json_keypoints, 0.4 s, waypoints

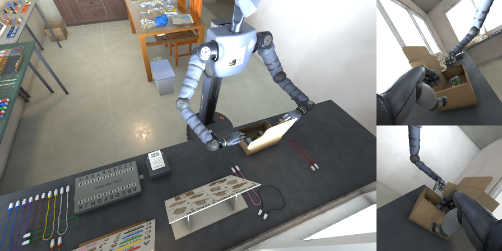R 508 -137 70, 3 67 -74, 0 74 67, 39, tips 16 20 124, 21 73 125, 4 75 125, -13 75 122, -28 76 109. L 521 173 111, -2 -65 -76, -23 74 -63, 38, tips 15 -20 125, 21 -73 126, 4 -74 125, -12 -75 122, -28 -77 109. Base. Camera 929 -693 1012, -55 25 -80, 39 92 2
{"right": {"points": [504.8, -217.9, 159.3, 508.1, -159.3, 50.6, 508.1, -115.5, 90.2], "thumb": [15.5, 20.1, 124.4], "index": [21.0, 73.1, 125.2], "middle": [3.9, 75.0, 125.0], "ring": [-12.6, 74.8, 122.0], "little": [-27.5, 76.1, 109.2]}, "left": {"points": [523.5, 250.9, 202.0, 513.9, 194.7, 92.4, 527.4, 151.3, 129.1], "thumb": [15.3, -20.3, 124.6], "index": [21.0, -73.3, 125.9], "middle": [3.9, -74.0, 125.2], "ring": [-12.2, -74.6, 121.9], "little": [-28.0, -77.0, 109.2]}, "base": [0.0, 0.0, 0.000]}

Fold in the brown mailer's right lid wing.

{"right": {"points": [503.3, -212.2, 138.1, 503.2, -153.9, 30.9, 503.8, -120.0, 58.2], "thumb": [15.4, 20.2, 124.3], "index": [21.2, 72.0, 125.2], "middle": [4.8, 50.4, 118.8], "ring": [-12.6, 74.6, 122.0], "little": [-27.5, 76.0, 109.2]}, "left": {"points": [509.0, 236.5, 167.9, 508.5, 181.7, 57.2, 509.6, 136.9, 94.8], "thumb": [15.5, -19.9, 124.6], "index": [21.0, -73.5, 125.9], "middle": [3.9, -73.7, 125.6], "little": [-27.9, -77.1, 109.2]}, "base": [0.2, 0.0, 0.000]}
